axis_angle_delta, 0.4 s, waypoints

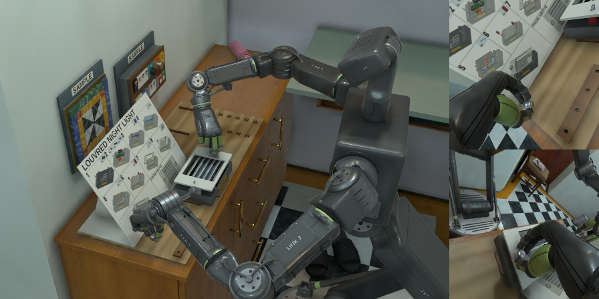R 496 -138 97, 0 1 -100, -64 77 0, 15, tips 15 31 124, 24 62 125, 6 60 125, -10 43 56, -22 42 51. L 547 249 63, 0 0 -100, -84 54 0, 15, tips 15 -32 124, 24 -63 125, 6 -61 125, -10 -40 60, -21 -40 54. Base. Camera 60 1225 1181, 22 -76 -61, -96 -29 2

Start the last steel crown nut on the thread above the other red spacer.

right position: 0.0 0.0 -0.1; gripper: 0.0; thumb: 0.0 1.9 -0.6; index: -0.1 -1.0 -0.3; middle: 0.0 -0.6 -0.2; ring: 0.0 -0.1 0.0; little: 0.0 0.0 0.0
left position: 0.0 0.0 0.9; rotation: -0.34 0.86 -0.37 0.1; gripper: 0.1; thumb: 0.1 -1.3 -0.4; index: -0.1 0.6 -0.2; middle: 0.0 0.6 -0.2; ring: 0.0 0.0 -0.3; little: 0.0 -0.1 -0.3
base: 0.0 0.0 0.0
